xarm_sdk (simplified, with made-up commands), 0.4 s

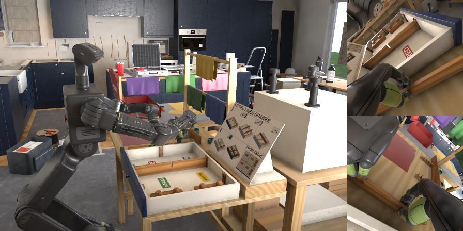R 560 48 47, 0 0 -100, 7 100 0, 2, tips 16 32 124, 23 49 125, 7 49 125, -10 41 58, -21 40 52. L 400 58 46, 0 0 -100, 7 100 0, 2, tips 16 -36 124, 29 -52 125, 9 -53 124, -10 -42 56, -22 -42 51. Base. Camera -115 -1511 717, 36 89 -28, 93 -37 0
right.set_servo_cartesian([560.3, 47.6, 47.2, 179.9, -0.1, 175.8])
right.set_gripper_position(17)
right.move_thumb(16.3, 32.0, 123.8)
right.move_index(23.0, 49.2, 124.9)
right.move_middle(6.5, 48.5, 124.5)
right.move_ring(-9.6, 40.7, 57.6)
right.move_little(-21.2, 40.1, 52.3)
left.set_servo_cartesian([400.2, 58.5, 46.4, -179.8, 0.0, 176.2])
left.set_gripper_position(14)
left.move_thumb(15.7, -36.0, 124.4)
left.move_index(28.6, -51.7, 125.4)
left.move_middle(9.2, -53.4, 124.2)
left.move_ring(-10.2, -42.3, 55.8)
left.move_little(-21.9, -41.7, 51.1)
base.move(0.0, 0.0, 0.0)

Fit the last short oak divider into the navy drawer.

right.set_servo_cartesian([561.1, 46.2, 46.6, 179.9, -0.1, 175.8])
right.set_gripper_position(0)
right.move_thumb(18.5, 63.3, 110.4)
right.move_index(19.1, 34.8, 118.4)
right.move_middle(4.1, 33.4, 115.1)
right.move_ring(-10.6, 41.9, 56.3)
right.move_little(-21.2, 41.1, 51.1)
left.set_servo_cartesian([399.8, 58.4, 46.5, -179.8, -0.1, 176.0])
left.set_gripper_position(0)
left.move_thumb(19.3, -69.7, 108.3)
left.move_index(20.4, -38.0, 119.0)
left.move_middle(5.4, -40.0, 116.4)
left.move_ring(-10.2, -42.8, 55.3)
left.move_little(-21.5, -41.6, 51.2)
